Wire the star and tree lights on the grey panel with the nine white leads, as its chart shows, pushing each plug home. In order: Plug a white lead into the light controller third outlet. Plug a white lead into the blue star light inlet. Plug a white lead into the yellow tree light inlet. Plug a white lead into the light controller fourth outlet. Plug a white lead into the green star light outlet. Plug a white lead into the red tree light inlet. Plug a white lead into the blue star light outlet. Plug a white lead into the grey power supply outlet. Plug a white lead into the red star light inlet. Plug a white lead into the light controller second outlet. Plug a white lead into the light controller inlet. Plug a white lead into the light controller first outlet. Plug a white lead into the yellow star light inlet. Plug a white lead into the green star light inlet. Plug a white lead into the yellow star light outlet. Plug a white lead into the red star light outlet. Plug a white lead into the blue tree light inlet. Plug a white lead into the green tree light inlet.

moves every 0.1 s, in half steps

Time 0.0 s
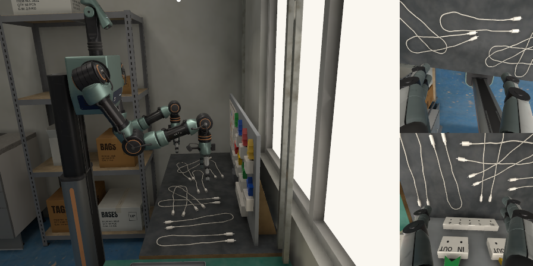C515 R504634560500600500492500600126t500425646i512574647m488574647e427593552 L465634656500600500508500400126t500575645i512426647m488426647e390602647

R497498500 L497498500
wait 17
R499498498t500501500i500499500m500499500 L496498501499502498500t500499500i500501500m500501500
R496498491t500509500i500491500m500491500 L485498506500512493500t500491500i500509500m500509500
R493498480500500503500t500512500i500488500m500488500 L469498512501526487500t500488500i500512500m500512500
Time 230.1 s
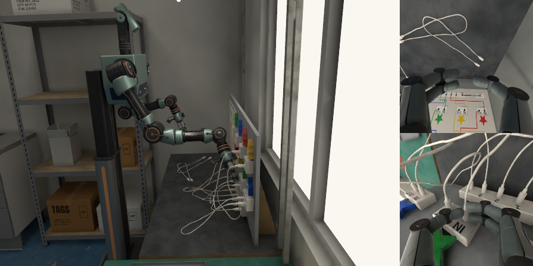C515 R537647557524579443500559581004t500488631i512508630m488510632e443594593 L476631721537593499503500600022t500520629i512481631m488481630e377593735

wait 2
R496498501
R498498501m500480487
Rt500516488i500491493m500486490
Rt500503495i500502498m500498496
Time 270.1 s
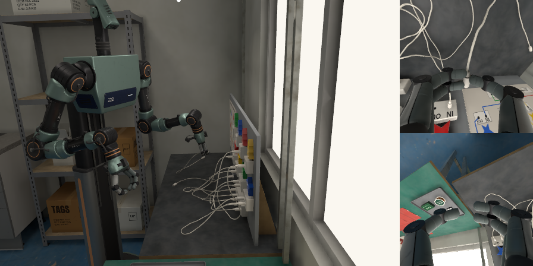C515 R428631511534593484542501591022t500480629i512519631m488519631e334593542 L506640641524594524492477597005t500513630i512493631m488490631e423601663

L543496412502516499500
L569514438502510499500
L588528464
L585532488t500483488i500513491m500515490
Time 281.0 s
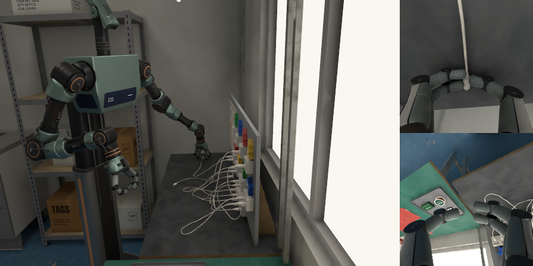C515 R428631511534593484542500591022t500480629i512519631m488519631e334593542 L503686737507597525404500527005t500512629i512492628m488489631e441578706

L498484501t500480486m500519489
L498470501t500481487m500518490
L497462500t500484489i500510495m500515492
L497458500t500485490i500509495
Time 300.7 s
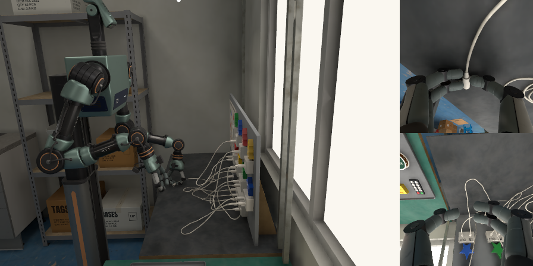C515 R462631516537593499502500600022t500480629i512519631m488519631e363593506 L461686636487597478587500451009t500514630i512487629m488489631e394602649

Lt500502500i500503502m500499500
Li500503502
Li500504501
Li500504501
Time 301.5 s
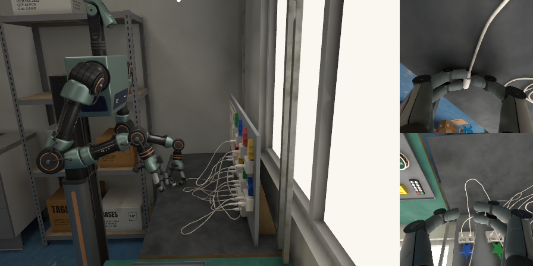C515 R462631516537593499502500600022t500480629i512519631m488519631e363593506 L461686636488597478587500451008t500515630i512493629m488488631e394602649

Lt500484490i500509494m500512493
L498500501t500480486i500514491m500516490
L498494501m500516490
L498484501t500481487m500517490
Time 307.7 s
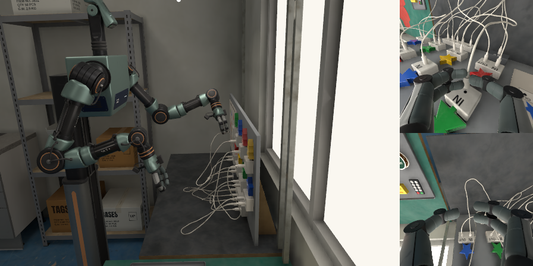C515 R463631516537593499502500600022t500480629i512519631m488519631e363593506 L534609631523578442500559581004t500513630i512494631m488489632e444585661

L512498499
L508496501
L510496500
L513496501
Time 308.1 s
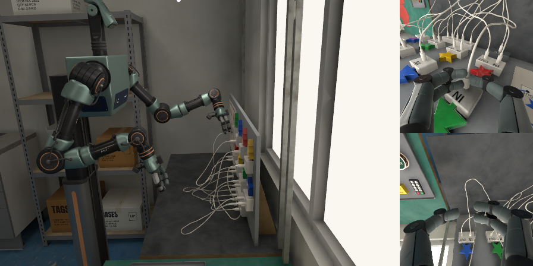C515 R462631516537593499502500600022t500480629i512519631m488519631e363593506 L536609631523578442500559581005t500513630i512494631m488489632e446584660

L516494501t500483488m500515491
L517494503t500481486i500515490m500517489
L518494502t500479484i500516489m500518488
L521494502i500517489m500519488
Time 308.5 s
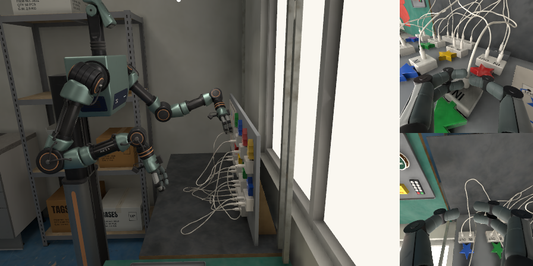C515 R462631516538593499502500600022t500480629i512519631m488519631e363593506 L538609631522579442500559581004t500513630i512494631m488489632e449582660

L518494502
L515494504
hold
hold
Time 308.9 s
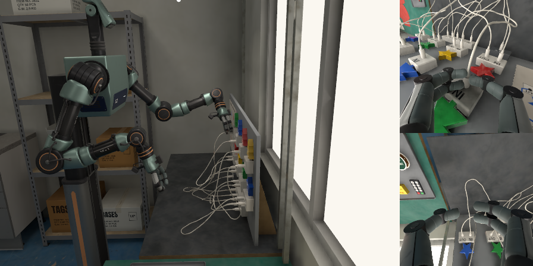C515 R462631516538593499502500600022t500480629i512519631m488519631e363593506 L539609631522579442500559581004t500513631i512494631m488489632e449582659

L507496503
L498498501
L496498501
L493500500
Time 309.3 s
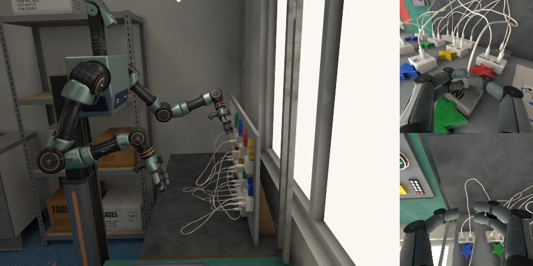C515 R463631516537593499502500600022t500480629i512519631m488519631e363593506 L539609631523578442500559581004t500513631i512494631m488489632e448583660

hold
hold
L496498501
L498498501
Lt500484488i500510492m500513491
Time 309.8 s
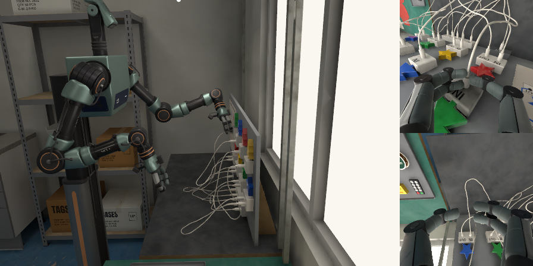C515 R462631516537593499502500600022t500480629i512519631m488519631e363593506 L539609631523578443500559581004t500513631i512494631m488489632e448583660

Lt500497495i500498497m500501496
L498498501t500506499i500489499m500493498
Lt500508500i500487500m500492499
Lt500509501i500488501m500491500
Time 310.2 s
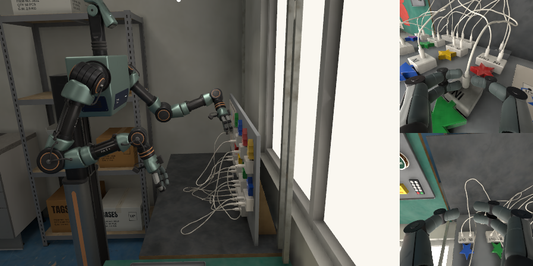C515 R462631516537593499502500600022t500480629i512519631m488519631e363593506 L539609631523578443500559581018t500518629i512484630m488483630e448583660

Lt500504501i500494501m500496501
Lt500501500i500499501
Li500501500
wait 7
L477482509504500499500
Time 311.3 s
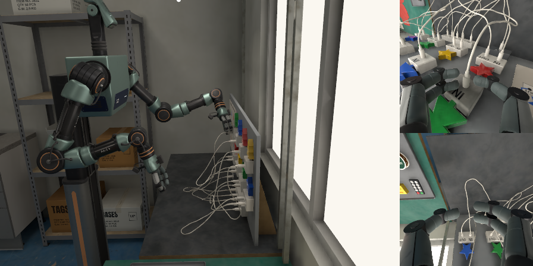C515 R462631516537593499502500600022t500480629i512519631m488519631e363593506 L539609631523578443500559581023t500520630i512481631m488481631e448583660

L454468518508500497500
L422464519515498497500
L398472512518498497500
L387492510522498496500
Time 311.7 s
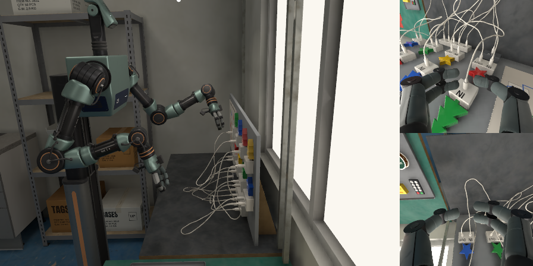C515 R462631516537593499502500600022t500480629i512519631m488519631e363593506 L525603635526583450501551586023t500520630i512481631m488481631e438588665

L385516511526498496500
L387536515528498495500
L390548518531498495500
L396552520531498495500
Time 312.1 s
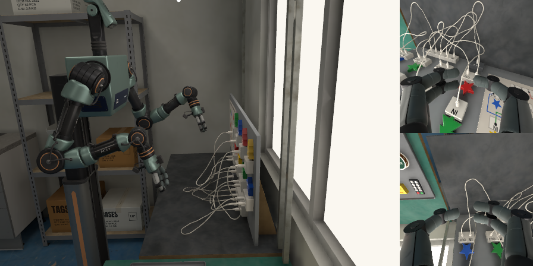C515 R462631516537593499502500600022t500480629i512519631m488519631e363593506 L503610639531590468501533594023t500520630i512481631m488481631e416596669

L398554519531500495500
L395558519530500493500
L396556520528500495500
L399554521525500494500
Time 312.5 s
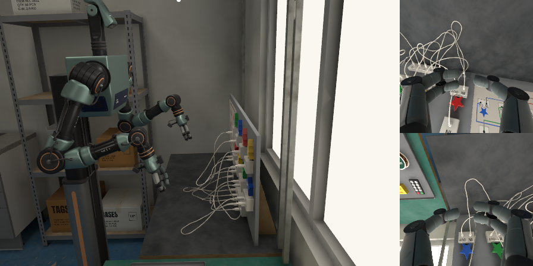C515 R462631516537593499502500600022t500480629i512519631m488519631e363593506 L482621643535593488501513599023t500520630i512481631m488481631e390598666

L404552520521500495500
L420544516515500497500
L438534513512500499500
L469518508
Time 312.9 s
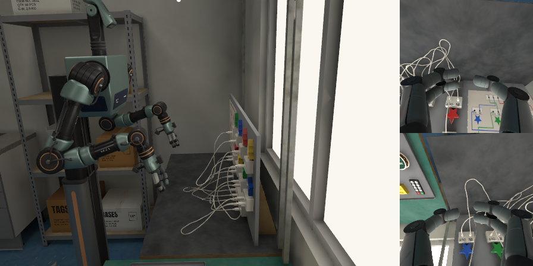C515 R462631516538593499502500600022t500480629i512519631m488519631e363593506 L465630647537593499502501600023t500520630i512481631m488481631e368593663

L490506503
hold
L500500500
hold
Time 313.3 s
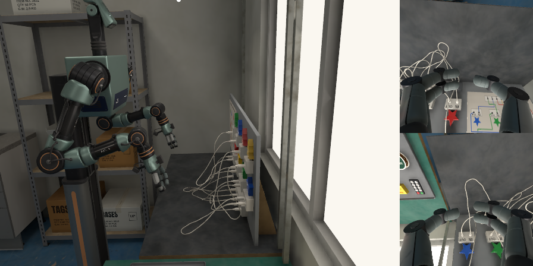C515 R462631516537593499502500600022t500480629i512519631m488519631e363593506 L464631647537593499502500600023t500520630i512481631m488481631e366592663

hold
hold
hold
hold
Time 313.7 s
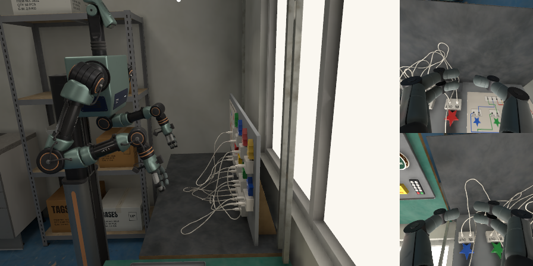C515 R462631516537593499502500600022t500480629i512519631m488519631e363593506 L464631647537593499502500600023t500520630i512481631m488481631e366592663

hold
hold
hold
hold
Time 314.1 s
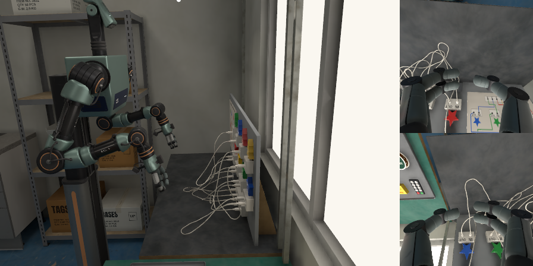C515 R462631516537593499502500600022t500480629i512519631m488519631e363593506 L464631647537593499502500600023t500520630i512481631m488481631e366592663

hold
hold
hold
hold
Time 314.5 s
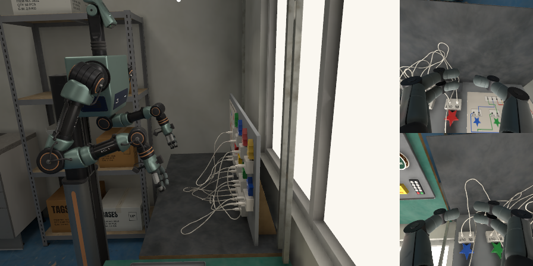C515 R462631516537593499502500600022t500480629i512519631m488519631e363593506 L464631647537593499502500600023t500520630i512481631m488481631e366592663

done
